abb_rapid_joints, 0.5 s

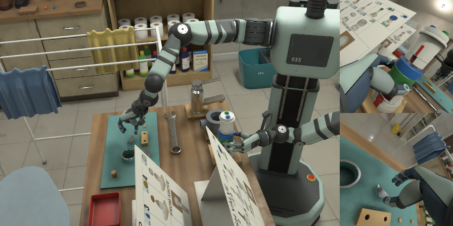R joints 111 62 35 69 65 15 9, 426 -633 69, 0 0 -100, -3 -100 0, 38, tips 12 14 105, 20 64 105, 5 65 105, -9 34 55. L joints 66 -2 49 82 -48 26 -23, 407 -244 92, -12 -99 -8, -99 12 -2, 52, tips 16 -8 105, 20 -73 107, 6 -72 105, -9 -37 47. Torso joints 740. Base. Camera 1326 -134 950, -74 -26 -62, -29 95 -6
T_ROB_R: MoveAbsJ [111.5,62.3,35.4,68.6,65.1,14.9,8.8], vmax, fine, tool0;
T_ROB_R: g_MoveTo 38.1;
T_ROB_R: Set_thumb [12.2,13.8,104.6];
T_ROB_R: Set_index [19.9,64.2,105.0];
T_ROB_R: Set_middle [5.4,64.8,105.2];
T_ROB_R: Set_ring [-8.7,34.0,54.9];
T_ROB_L: MoveAbsJ [66.5,-2.5,48.7,81.9,-48.1,26.2,-22.5], vmax, fine, tool0;
T_ROB_L: g_MoveTo 51.5;
T_ROB_L: Set_thumb [16.4,-8.4,104.5];
T_ROB_L: Set_index [20.2,-73.2,107.3];
T_ROB_L: Set_middle [6.2,-71.9,105.0];
T_ROB_L: Set_ring [-8.9,-36.9,47.5];
Set_torso [739.7];
Set_base [0.0,0.0,0.0];

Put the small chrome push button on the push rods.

T_ROB_R: MoveAbsJ [104.3,60.0,35.5,66.1,60.1,13.6,11.3], vmax, fine, tool0;
T_ROB_R: g_MoveTo 26.0;
T_ROB_R: Set_thumb [12.2,20.8,104.6];
T_ROB_R: Set_index [19.9,60.2,105.0];
T_ROB_R: Set_middle [5.4,58.6,105.2];
T_ROB_R: Set_ring [-8.7,33.9,54.5];
T_ROB_L: MoveAbsJ [65.9,-2.8,48.8,80.8,-46.8,26.0,-21.4], vmax, fine, tool0;
T_ROB_L: g_MoveTo 36.8;
T_ROB_L: Set_thumb [16.0,-47.5,92.6];
T_ROB_L: Set_index [18.4,-61.9,107.0];
T_ROB_L: Set_middle [4.4,-49.1,99.2];
T_ROB_L: Set_ring [-8.8,-36.8,47.1];
Set_base [0.1,0.0,0.0];
